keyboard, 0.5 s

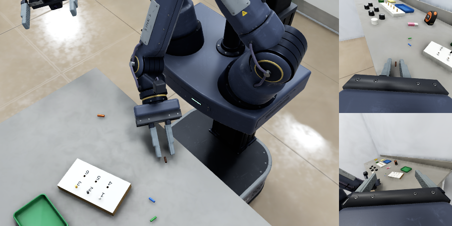R -292 550 721, 18 7 -98, -97 20 -16, 110. L -11 754 464, 20 50 -84, -97 0 -23, 22. Camera 777, 0 79 61, 100 0 0

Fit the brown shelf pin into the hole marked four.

L> a1 f8 x6
